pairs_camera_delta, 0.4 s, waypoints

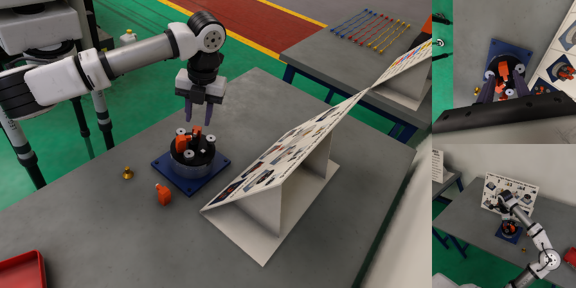R -45 -66 725, -11 70 70, 98 21 -5, 38. Base. Camera 1467, 12 -70 -71

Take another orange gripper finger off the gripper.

position x=-4 y=+25 z=+25 rotation rx=+0.2 ry=+0.0 rz=-0.1 | base forward=+0 left=+0 turn_left=+0.0
